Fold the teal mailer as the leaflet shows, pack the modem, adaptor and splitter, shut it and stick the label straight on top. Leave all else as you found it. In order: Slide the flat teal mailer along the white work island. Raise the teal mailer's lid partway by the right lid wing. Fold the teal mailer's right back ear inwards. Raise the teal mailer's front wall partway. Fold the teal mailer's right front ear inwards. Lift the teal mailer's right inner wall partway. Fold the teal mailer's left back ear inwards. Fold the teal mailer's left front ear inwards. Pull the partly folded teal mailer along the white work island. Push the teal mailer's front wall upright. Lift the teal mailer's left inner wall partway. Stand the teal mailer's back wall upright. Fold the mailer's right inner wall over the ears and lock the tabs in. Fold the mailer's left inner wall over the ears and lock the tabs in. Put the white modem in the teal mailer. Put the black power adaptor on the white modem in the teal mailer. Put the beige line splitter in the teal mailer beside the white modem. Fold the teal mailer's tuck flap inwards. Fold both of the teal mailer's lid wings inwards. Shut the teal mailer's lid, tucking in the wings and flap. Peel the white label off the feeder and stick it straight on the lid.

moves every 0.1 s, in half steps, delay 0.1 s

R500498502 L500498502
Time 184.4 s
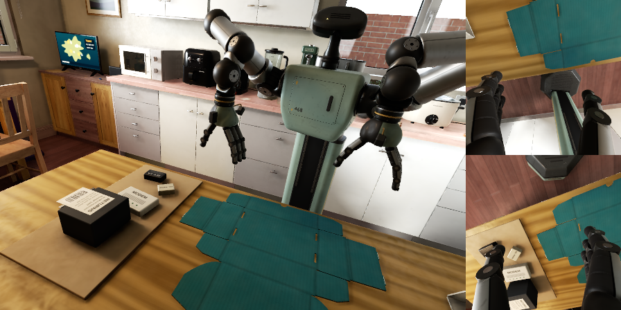C525 R497581427500600500581500441126t500425645i523574647m500574647r477574647e485488499 L598572394500600500419500559126t500576645i523426647m500426647r477426647e671483405

R500496502 L500496502
R502488504e500490496 L502488502e496488498
R502476504e500478498 L502476504e496476498
R500466502e500468496 L500466504e496466498
R500458502e500462496 L500456504e496460500
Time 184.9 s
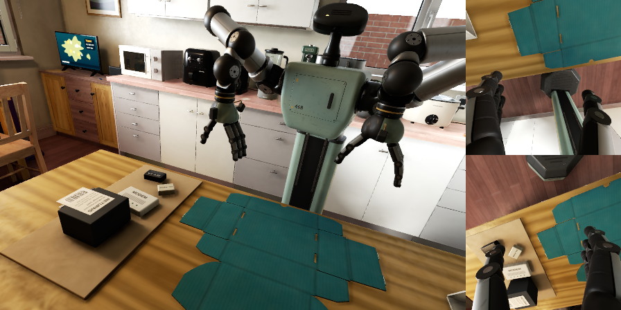C525 R497576427500600501581500441126t500425645i523574647m500574647r477574647e485484499 L598567394500600500419500559126t500576645i523426647m500426647r477426647e671479405

R500450502e502458498 L500448502e496456502
R500448504e504458498 L500448502e496456502
R502452504e502458498 L502454502e496458500
R502458502e500460496 L502458502e496458498
R500460502e500460496 L500458502e496458498
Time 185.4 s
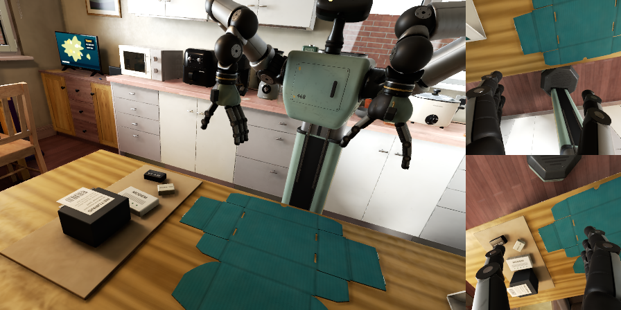C525 R497563427500600501581500441126t500425645i523574647m500574647r477574647e486472499 L598554394500600500419500559126t500576645i523426647m500426647r477426647e671467406

R500458502e500460496 L500458502e494458497
R500458502e500460496 L500458504e496458498
R500456502e500460496 L500456504e496458498
R502456504e500460496 L500456504e496456500
R502460504e500462496 L502460502e496460498
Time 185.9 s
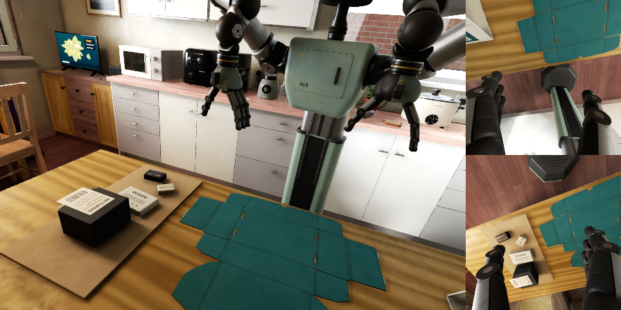C525 R497551427500600501581500441126t500425645i523574647m500574647r477574647e486460499 L598542394500600500419500559126t500576645i523426647m500426647r477426647e671455406

R500460502e500462496 L502460502e496460498
R500456502e502460496 L500456502e496458498
R500458502e500460496 L500458502e494458497
R500458504e500460496 L500456504e496458498
R500458504e500460496 L500456504e496458498
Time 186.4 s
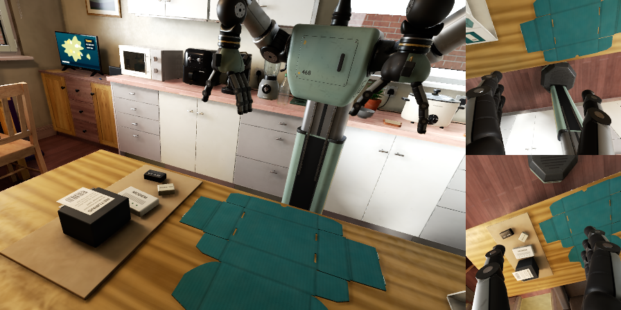C525 R497540427500600501581500441126t500425645i523574647m500574647r477574647e486449499 L598531394500600500419500559126t500576645i523426647m500426647r477426647e671444406

R502456504e500460496 L500458504e496458498
R502460502e500462496 L502462502e494460497
R500468502e499466494 L502468502e494464495
R500478502e499474494 L500478502e495472493
L500488504
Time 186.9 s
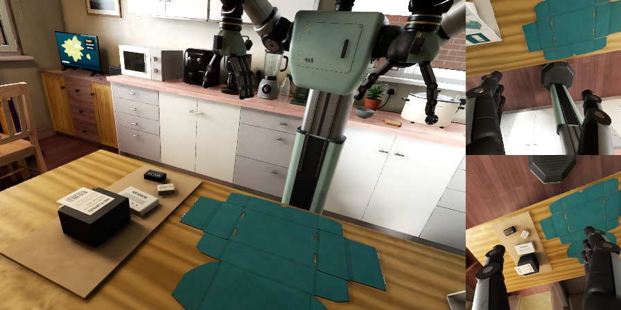C525 R497531427500600501581500441126t500425645i523574647m500574647r477574647e485439499 L598522394500600500419500559126t500576645i523426647m500426647r477426647e671433405

hold
hold
hold
hold
hold
B503499508
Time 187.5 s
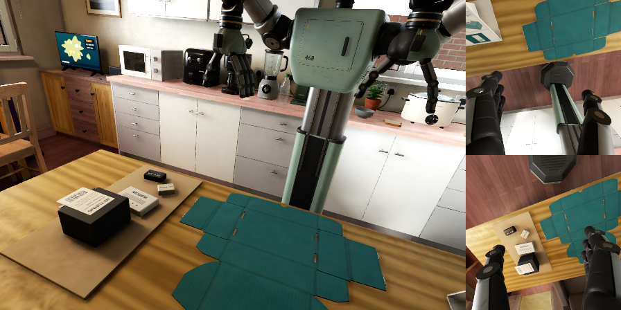C525 R497531427500600501581500441126t500425645i523574647m500574647r477574647e485439499 L598522394500600500419500559126t500576645i523426647m500426647r477426647e671433405

B508497524
L500500500 B514496541
B518495554
B520494558
B520494556
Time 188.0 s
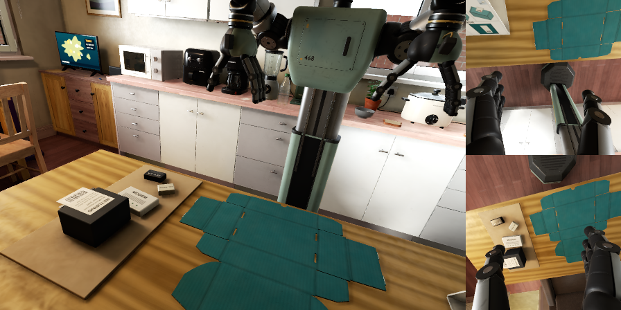C525 R506531406500600501589500454126t500425645i523574647m500574647r477574647e483439475 L611522389500600500411500545126t500576645i523426647m500426647r477426647e681433412

B516496547
B510497533
B504499514
hold
hold
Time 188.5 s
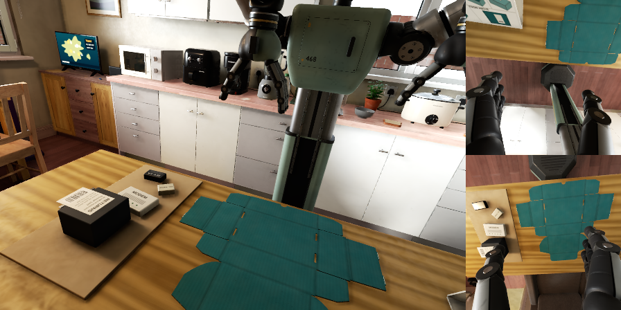C525 R514531393500600501593501464126t500425645i523574647m500574647r477574647e484438460 L620522387500600500407500536126t500576645i523426647m500426647r477426647e688433417

hold
hold
hold
hold
hold
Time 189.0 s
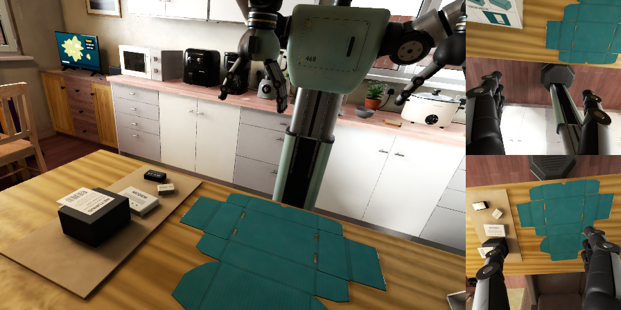C525 R514531393500600501593500464126t500425645i523574647m500574647r477574647e484439460 L620522387500600500407500536126t500576645i523426647m500426647r477426647e687433417

hold
hold
hold
Lt500505498i500495498m500495498r500495498
Lt500514492i500486493m500486493r500486493
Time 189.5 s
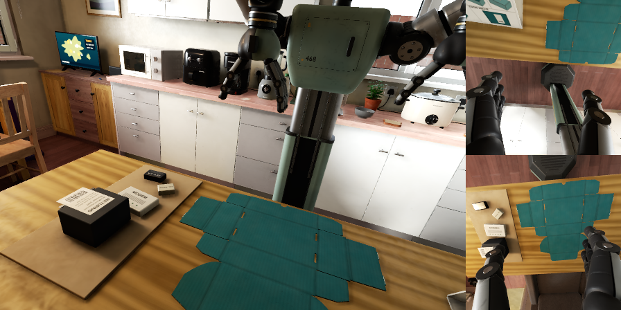C525 R514531393500600501593500464126t500425645i523574647m500574647r477574647e484438460 L620522387500600500407500536126t500577644i523425646m500425646r477425646e688433417

Lt500522484i500479487m500479487r500479487
Lt500521483i500480487m500480487r500480487
Lt500516486i500484488m500484488r500484488
hold
hold
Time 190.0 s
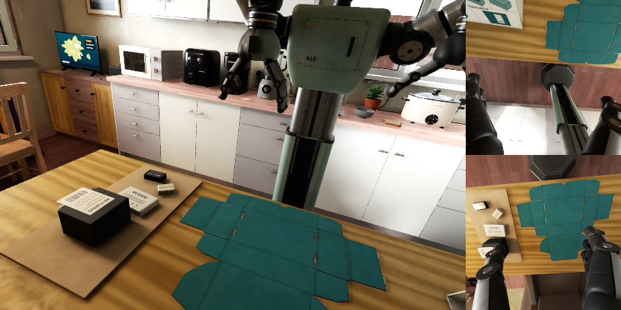C525 R514531393500600501593500464126t500425645i523574647m500574647r477574647e484438460 L620522387500600500407500536126t500600627i523400630m500400630r477400630e688433417

hold
hold
Rt500495498i500505498m500505498r500505498
Rt500486491i500515492m500515492r500515492
Rt500478484i500523486m500523486r500523486
Rt500478482i500523484m500523484r500523484
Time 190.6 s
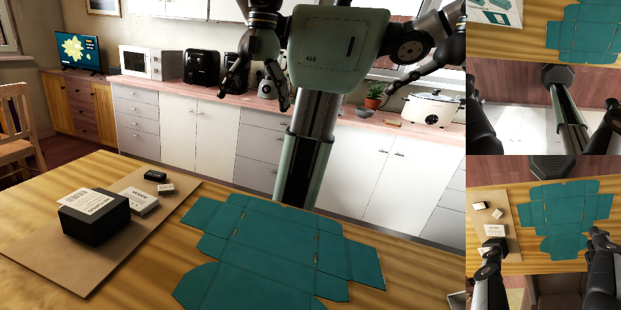C525 R514531393500600501593500464126t500414639i523587640m500587640r477587640e484438460 L620522387500600500407500536126t500602625i523398629m500398629r477398629e688433417

Rt500484486
hold
Rt500495496
hold
hold
L502500504500498500500
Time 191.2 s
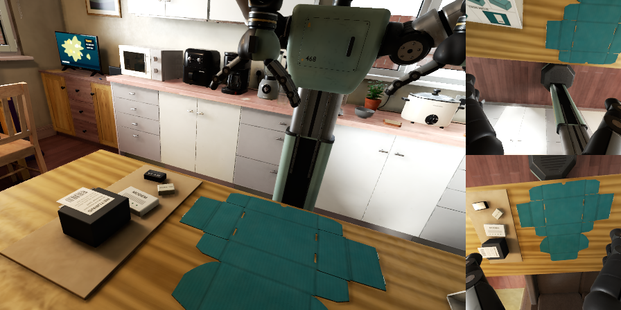C525 R514531393500600501593500464126t500398625i523601630m500601630r477601630e484438460 L620522387500600500407500536126t500602625i523398629m500398629r477398629e688433417

L504502504502494502500
L510504505504488502500
L514506505506480505500e514510503
L517510508509474507500e522512506
L521514510511468507500e527518507
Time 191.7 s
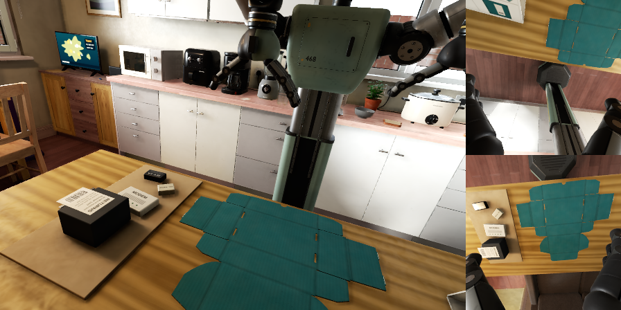C525 R514531393500600501593500464126t500398625i523601630m500601630r477601630e484438460 L623524388496600505403495522126t500602625i523398629m500398629r477398629e692436418

L523516510513462507500e533524509
L527520513517454510500e539532512
L527522513519450512500e545536514
L527524511521444512500e549542517
L527526507521440512500e546550518
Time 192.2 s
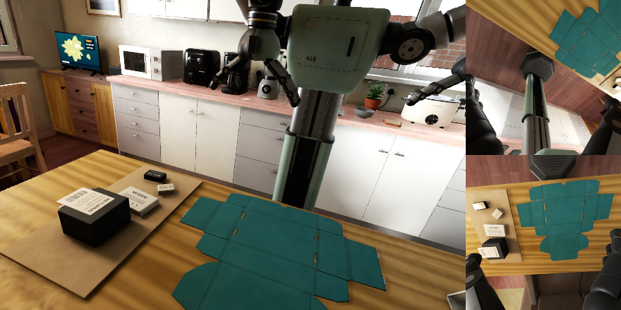C525 R514531393500600501593500464126t500398625i523601630m500601630r477601630e484438460 L630529390481597517404485476126t500602625i523398629m500398629r477398629e704445423

L526528500523436512500e550556523
L525528494523432512500e546558524
L523530486523430510500e544562524
L522532478521432510500e540568522
L519536474521434510500e533572517
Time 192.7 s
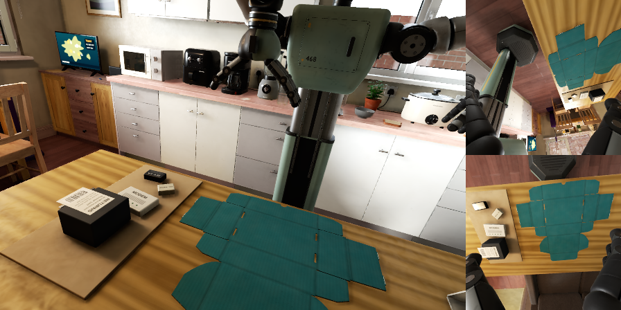C525 R514531393500600501593500464126t500398625i523601630m500601630r477601630e484439460 L636538387458589518440488421126t500602625i523398629m500398629r477398629e718464430

L511542473525434510500e527576513
L502550474527436511500e519578508
L492554477529440509500e510582499
L477556484533446507500e503586488
L463562488537448508500e492592481
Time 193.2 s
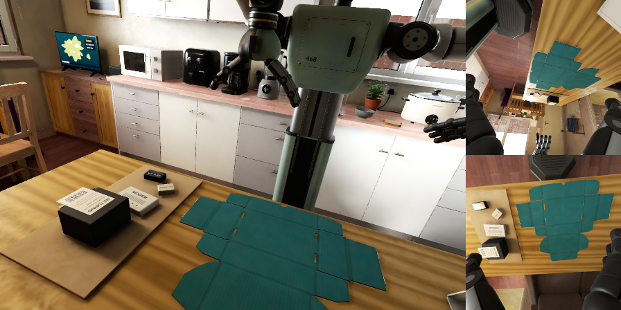C525 R514531393500600501593500464126t500398625i523601630m500601630r477601630e484439460 L635552379441580512495511401126t500602625i523398629m500398629r477398629e722486430

L451562491538452506500e483588470
L432562492540456504500e470590461
L422562497540462500500e458586452
L418556500538466498500e453572449
L411552506537470493500e445560445
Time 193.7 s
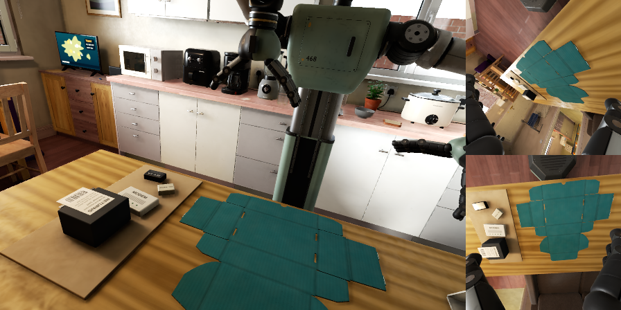C525 R514531393500600501593500464126t500398625i523601630m500601630r477601630e484439460 L617569376434574517531547417126t500602625i523398629m500398629r477398629e714508420

L409548509533474489500e438544438
L409542511530478485500e430530433
L412538512528480483500e426522435
L418534512522482480500e424512436
L425532511518484476500e423502440
